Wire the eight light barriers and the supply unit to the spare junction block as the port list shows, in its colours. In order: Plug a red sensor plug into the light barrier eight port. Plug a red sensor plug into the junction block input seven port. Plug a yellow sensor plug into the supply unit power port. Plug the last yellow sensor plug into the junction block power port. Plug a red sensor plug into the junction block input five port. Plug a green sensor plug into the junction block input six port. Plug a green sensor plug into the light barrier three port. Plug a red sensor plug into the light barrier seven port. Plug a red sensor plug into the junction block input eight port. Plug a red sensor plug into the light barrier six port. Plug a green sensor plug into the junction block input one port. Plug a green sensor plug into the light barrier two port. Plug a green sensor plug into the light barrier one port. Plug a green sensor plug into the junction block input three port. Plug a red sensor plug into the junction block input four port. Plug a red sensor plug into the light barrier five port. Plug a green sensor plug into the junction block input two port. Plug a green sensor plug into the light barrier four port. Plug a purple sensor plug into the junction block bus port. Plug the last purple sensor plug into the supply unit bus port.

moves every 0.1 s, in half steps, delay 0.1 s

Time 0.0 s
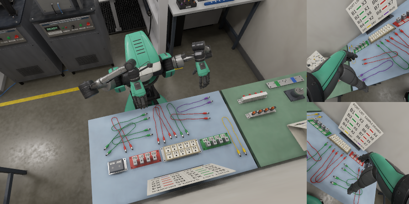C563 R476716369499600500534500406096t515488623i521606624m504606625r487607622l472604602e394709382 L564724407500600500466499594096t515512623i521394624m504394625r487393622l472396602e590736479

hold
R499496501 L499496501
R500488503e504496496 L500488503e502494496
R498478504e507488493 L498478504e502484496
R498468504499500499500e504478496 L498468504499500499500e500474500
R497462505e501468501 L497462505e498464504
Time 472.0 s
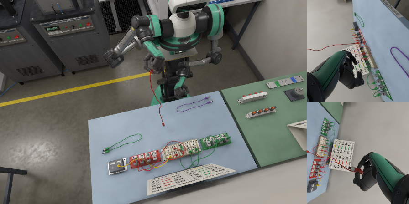C563 R493651364470569434591500459003t517533607i518558609m506545562r490543556l478542551e435681417 L545750390549550428583500556015t517474606i517432608m506457574r490460566l479461559e611749479

hold
hold
hold
hold
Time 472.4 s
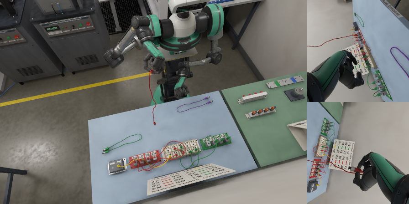C563 R493651364470569434591500459003t517533607i518558609m506545562r490543556l478542551e435681417 L545750390549550428583500556015t517474606i517432608m506457574r490460566l479461559e611749479

hold
hold
hold
hold
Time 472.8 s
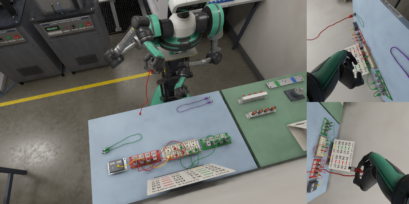C563 R493651364470569434591500459003t517533607i518558609m506545562r490543556l478542551e435681417 L545750390549550428583500556015t517474606i517432608m506457574r490460566l479461559e611749479

hold
hold
hold
hold
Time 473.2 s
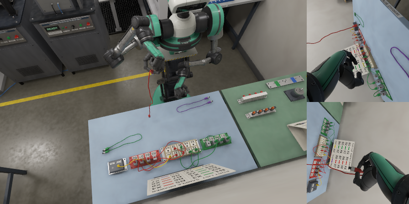C563 R493651364470569434591500459003t517533607i518558609m506545562r490543556l478542551e435681417 L545750390549550428583500556015t517474606i517432608m506457574r490460566l479461559e611749479

hold
hold
hold
Rt500506497i502492495
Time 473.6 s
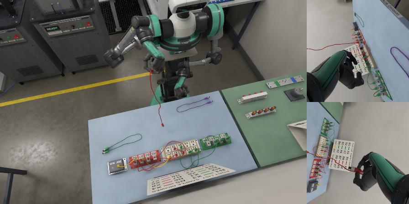C563 R493651364470569434591500459003t517533607i518558609m506545562r490543556l478542551e435681417 L545750390549550428583500556015t517474606i517432608m506457574r490460566l479461559e611749479

hold
hold
hold
hold
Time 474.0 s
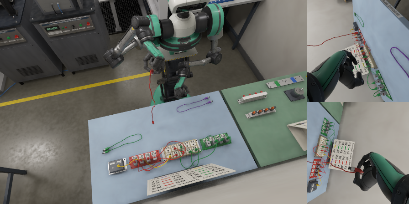C563 R493651364470569434591500459003t516533607i519557608m506545562r490543556l478542551e435681417 L545750390549550428583500556015t517474606i517432608m506457574r490460566l479461559e611749479

hold
hold
hold
hold
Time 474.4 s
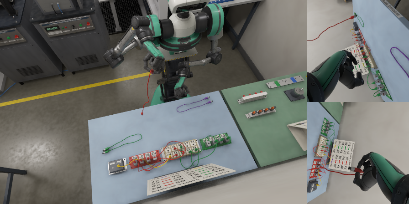C563 R493651364470569434591500459003t516533607i519557608m506545562r490543556l478542551e435681417 L545750390549550428583500556015t517474606i517432608m506457574r490460566l479461559e611749479

hold
hold
hold
hold
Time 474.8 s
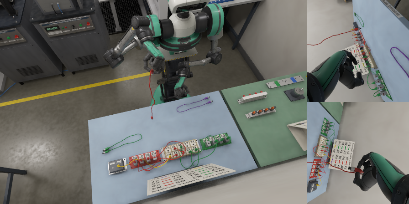C563 R493651364470569434591500459003t516533607i519557608m506545562r490543556l478542551e435681417 L545750390549550428583500556015t517474606i517432608m506457574r490460566l479461559e611749479

hold
hold
hold
hold
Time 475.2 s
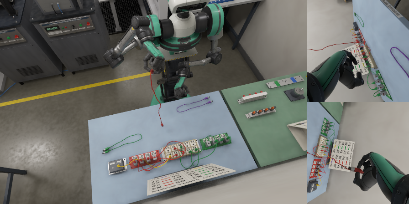C563 R493651364470569434591500459003t516533607i519557608m506545562r490543556l478542551e435681417 L545750390549550428583500556015t517474606i517432608m506457574r490460566l479461559e611749479

hold
hold
hold
hold
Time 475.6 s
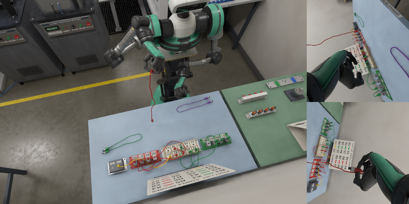C563 R493651364470569434591500459003t516533607i519557608m506545562r490543556l478542551e435681417 L545750390549550428583500556015t517474606i517432608m506457574r490460566l479461559e611749479

hold
hold
hold
hold
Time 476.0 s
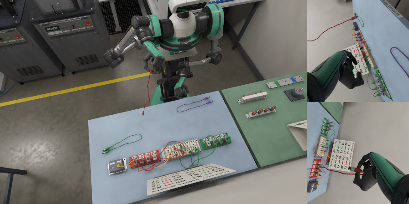C563 R493651364470569434591500459003t516533607i519557608m506545562r490543556l478542551e435681417 L545750390549550428583500556015t517474606i517432608m506457574r490460566l479461559e611749479

hold
hold
hold
hold
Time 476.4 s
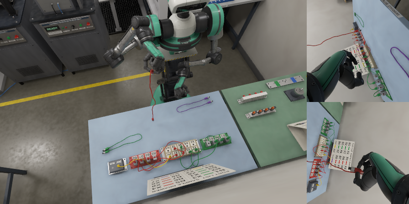C563 R493651364470569434591500459003t516533607i519557608m506545562r490543556l478542551e435681417 L545750390549550428583500556015t517474606i517432608m506457574r490460566l479461559e611749479

hold
hold
hold
hold
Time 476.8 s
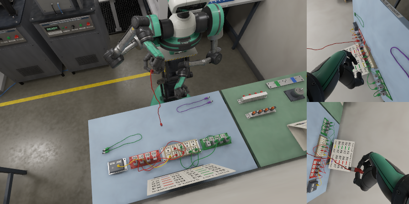C563 R493651364470569434591500459003t516533607i519557608m506545562r490543556l478542551e435681417 L545750390549550428583500556015t517474606i517432608m506457574r490460566l479461559e611749479

hold
hold
hold
hold
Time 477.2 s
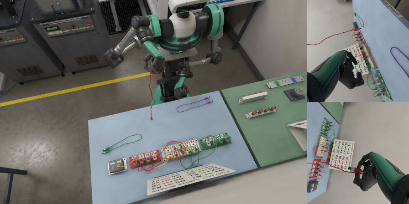C563 R493651364470569434591500459003t516533607i519557608m506545562r490543556l478542551e435681417 L545750390549550428583500556015t517474606i517432608m506457574r490460566l479461559e611749479

hold
hold
hold
hold
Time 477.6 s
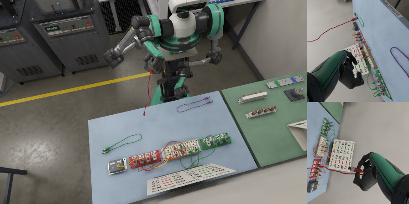C563 R493651364470569434591500459003t516533607i519557608m506545562r490543556l478542551e435681417 L545750390549550428583500556015t517474606i517432608m506457574r490460566l479461559e611749479

R499508499 L508498491499502499500
R497518494 L517494477496506498500
R496536487497498500500 L535492455495514497500
R495552483 L550492436490520495500
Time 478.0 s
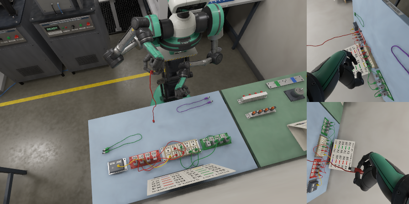C563 R492654363471569434591500459003t516533607i519557608m506545562r490543556l478542551e433683420 L547750387547548426584500554015t517474606i517432608m506457574r490460566l479461559e615747477

R495572480501498499500 L564492419489524494500
R501588480506498497500 L573492408486526494500
R514602477510496496500 L578492401485528495500
R526606472512496495500 L578494401485530495500
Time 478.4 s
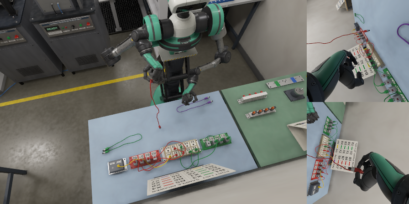C563 R492670359472571435592500461003t516533607i519557608m506545562r490543556l478542551e426688429 L560748369536539415592500539015t517474606i517432608m506457574r490460566l479461559e631738471

R540606461512496495500 L579496400485530495500
R554602452512496495500t500507496i501491495 L579498400485530498500
R564596445510498496500t500509495i501490494 L579500400485530498500
R567592443506498497500t501510495i502489494 L578500401485530498500
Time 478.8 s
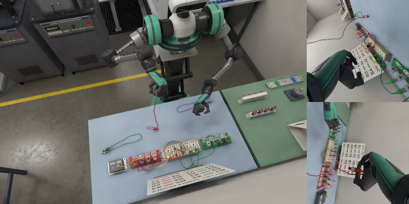C563 R501692351477577441593500463003t516534606i519557608m506545562r490543556l478542551e431697425 L575746348518529406598500519015t517474606i517432608m506457574r490460566l479461559e642722462

R571588442501496499500t502511494i503488493 L573498411486526499500
R573588443t502512494i502487492 L564498424489522499500
R574586445497496500500t503513493 L544498447492518500500
R575586446496496501500i495491495 L529498466496512498500
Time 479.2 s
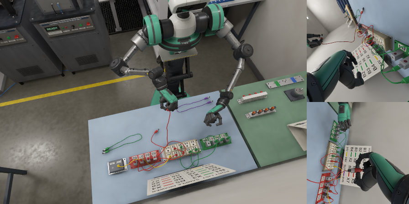C563 R516711339478579442594500465001t513534606i525555607m506545562r490543556l478542551e443707417 L589746330502519402600500502015t517474606i517432608m506457574r490460566l479461559e643707450

R577586448493496501500 L511500485499506499500
R579588451489496502500t505513493i498489494 L504498496
R578590455486496505500i501487492
R573592456483496505500
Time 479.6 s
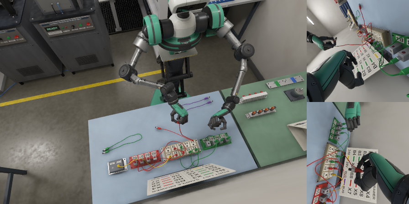C563 R532730329478575438595500468002t515534607i519557608m506545562r490543556l478542551e457716413 L591745327498518402600500498015t517474606i517432608m506457574r490460566l479461559e642705448

R565598458480496505500
R555606459478498506500
R540612461474498507500
R529614461473496508500
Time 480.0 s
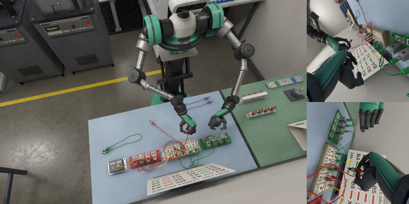C563 R544751320477566428595500469002t515534607i519557608m506545562r490543556l478542551e469724414 L591745327498518402600500498015t517474606i517432608m506457574r490460566l479461559e642705448

R517608466473496508500
R512594471474496507500
R507570481480498505500 L500500500
R505544488487498504500
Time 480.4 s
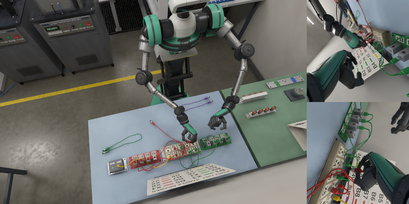C563 R548772313476551418596500472002t515534607i519557608m506545562r490543556l478542551e480731418 L591745327498518402600500498015t517474606i517432608m506457574r490460566l479461559e642705448

R502518493
Rt504511493i502489493
R499498499t503507496i501492496
Rt502506497i501494497
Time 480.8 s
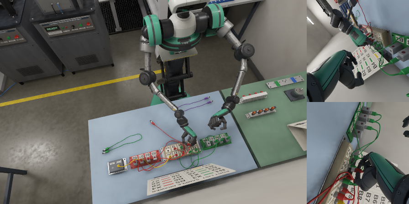C563 R548775311476547415596500472002t516534606i518557608m506545562r490543556l478542551e482732419 L591745327498518402600500498015t517474606i517432608m506457574r490460566l479461559e642705448

hold
Rt501506497
hold
R501502501499500499500
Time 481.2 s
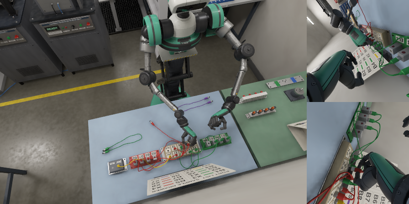C563 R548775311476547415596500472003t517534606i518558609m506545562r490543556l478542551e482732419 L591745327498518402600500498015t517474606i517432608m506457574r490460566l479461559e642705448

R501510504497500494500
R503516506498500491500
R501514504496500490500
R501510504496500493500
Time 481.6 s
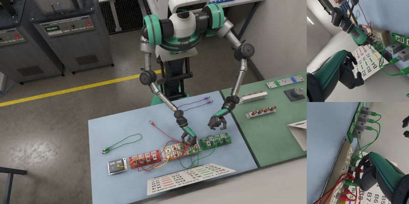C563 R549778312478547415596496472003t517534606i518558609m506545562r490543556l478542551e483735422 L591745327498518402600500498015t517474606i517432608m506457574r490460566l479461559e642705448

R499508501
R500508500
R500508500
R500510500
